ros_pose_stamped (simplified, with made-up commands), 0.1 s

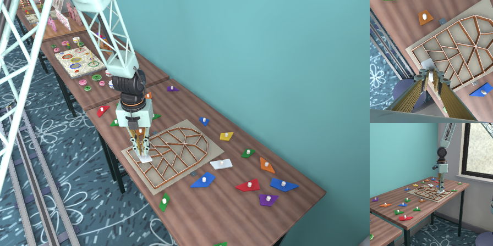R 558 311 90, 0 -2 -100, 77 -64 1, 13. Base. Camera 278 -363 863, 45 60 -66, 80 -60 0
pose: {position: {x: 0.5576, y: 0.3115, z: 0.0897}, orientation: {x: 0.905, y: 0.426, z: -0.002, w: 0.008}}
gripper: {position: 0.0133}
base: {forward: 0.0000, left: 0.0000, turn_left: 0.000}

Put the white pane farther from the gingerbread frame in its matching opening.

pose: {position: {x: 0.5519, y: 0.3532, z: 0.0817}, orientation: {x: 0.891, y: 0.454, z: 0.001, w: 0.000}}
gripper: {position: 0.0118}
